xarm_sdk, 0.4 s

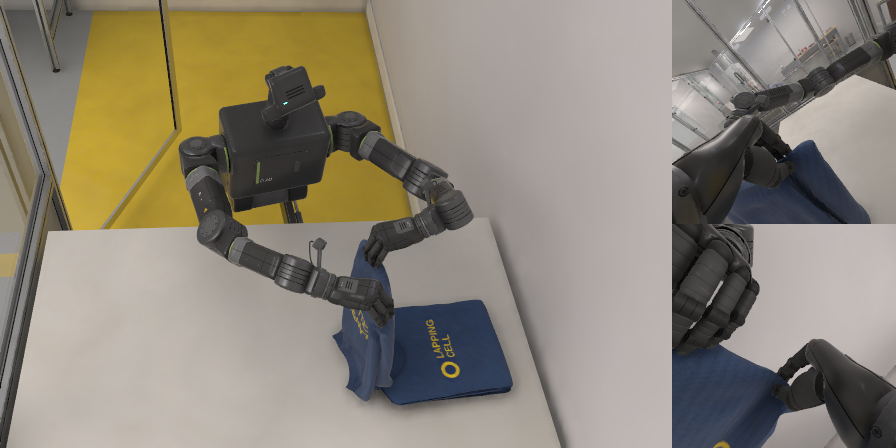R 742 55 1139, 35 55 -76, 41 64 65, 3, tips 18 35 125, 22 53 127, 9 53 128, -13 48 122, -28 49 110. L 585 83 1141, -3 -39 -92, 8 92 -39, 2, tips 15 -34 124, 22 -52 126, 3 -51 126, -12 -48 121, -27 -49 109. Base. Camera 1511 -432 2465, -59 27 -76, 32 94 8
right.set_servo_cartesian([742.0, 55.1, 1139.3, 139.5, 0.0, 147.6])
right.set_gripper_position(28)
right.move_thumb(17.9, 35.0, 124.6)
right.move_index(22.0, 53.2, 126.5)
right.move_middle(9.3, 53.2, 128.0)
right.move_ring(-13.0, 47.8, 122.2)
right.move_little(-28.0, 49.1, 109.6)
left.set_servo_cartesian([585.0, 83.0, 1140.5, -157.1, 0.1, 175.0])
left.set_gripper_position(19)
left.move_thumb(15.4, -34.5, 124.3)
left.move_index(21.9, -52.1, 126.2)
left.move_middle(3.4, -51.2, 125.6)
left.move_ring(-12.2, -47.7, 121.0)
left.move_little(-27.4, -49.1, 109.1)
base.move(0.0, 0.0, 0.0)

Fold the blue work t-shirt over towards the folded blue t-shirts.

right.set_servo_cartesian([747.2, 68.9, 1128.9, 139.8, 0.0, 147.1])
right.set_gripper_position(4)
right.move_thumb(19.6, 70.4, 107.7)
right.move_index(18.8, 29.5, 115.6)
right.move_middle(5.0, 39.0, 120.0)
right.move_ring(-12.8, 47.4, 121.9)
right.move_little(-27.6, 49.5, 109.5)
left.set_servo_cartesian([590.2, 97.3, 1129.3, -159.6, 0.4, 174.9])
left.set_gripper_position(0)
left.move_thumb(19.1, -69.5, 107.5)
left.move_index(18.5, -30.6, 116.2)
left.move_middle(4.7, -40.8, 119.8)
left.move_ring(-11.5, -44.8, 120.0)
left.move_little(-27.4, -49.7, 109.2)
base.move(-0.1, -0.1, 0.0)
